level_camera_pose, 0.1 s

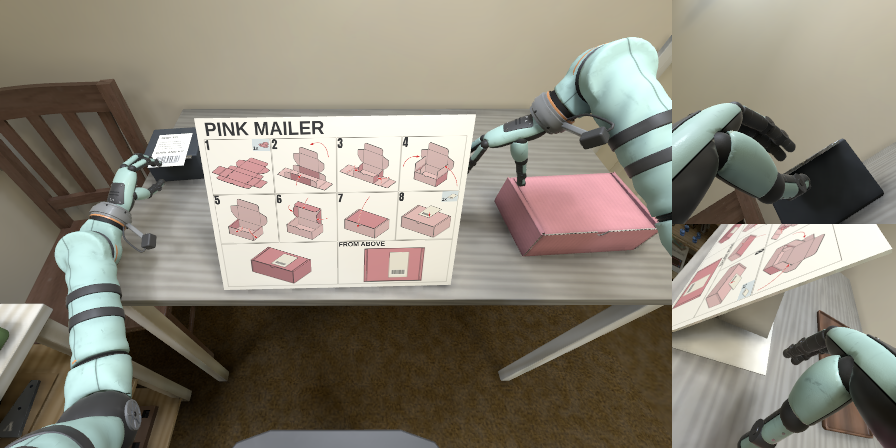R 276 387 408, 7 99 -13, -92 11 38, 81, tips 13 -10 103, 17 87 105, 3 90 105. L -377 454 487, 25 47 85, 5 87 -49, 26, tips 13 -20 104, 18 -58 106, 3 -59 105. Base. Head 0 43. Camera 1333, 0 79 61, 100 0 0
R569597352507599487408511538081t500500500i500500500m500500500 L406614372525547585505587451026t500500500i500500500m500500500 B500500500 E500500

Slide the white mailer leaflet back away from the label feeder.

R570597353513599496405514528080i500502499 L406614372524547585505587450026i500501500
